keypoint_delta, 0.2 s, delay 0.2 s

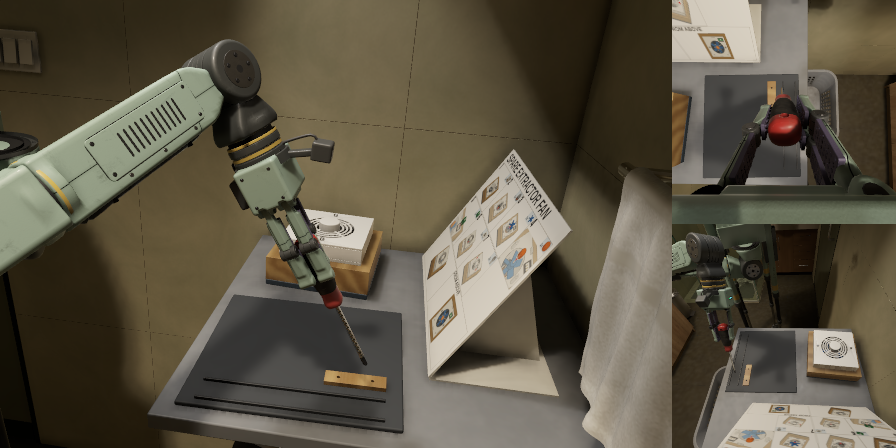R -6 307 601, 48 88 -6, -12 0 -99, 31. Base. Camera 522, 3 39 92, 100 -7 0

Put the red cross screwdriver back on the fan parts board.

R497555484502497487505497509 B500500500
